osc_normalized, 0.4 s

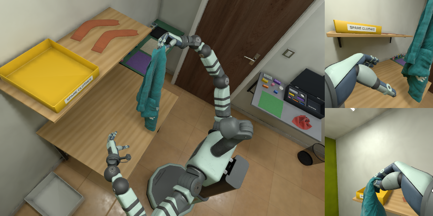R 572 -89 846, 10 95 -29, 84 8 53, 0, tips 12 33 105, 18 41 105, 4 41 105, -10 39 102. L 491 263 483, 0 -83 -55, -98 10 -16, 81, tips 12 10 103, 18 -89 104, 3 -90 105, -11 -90 102. Base. Camera 252 547 1429, 17 -53 -83, -80 -57 20

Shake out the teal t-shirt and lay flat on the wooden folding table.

[-0.008, -0.003, 0.010, 0.000, 0.000, 0.000, 1.00, 0.000, 0.000, 0.000, 0.000, 0.000, 0.000, 0.000, 0.000, 0.000, 0.000, 0.000, 0.000, 0.000, 0.000, 0.000, 0.000, 0.000, 0.000, -1.00, 0.000, 0.000, 0.000, 0.000, 0.000, 0.000, 0.000, 0.000, 0.000, 0.000, 0.000, 0.000, 0.000, 0.000, 0.000]
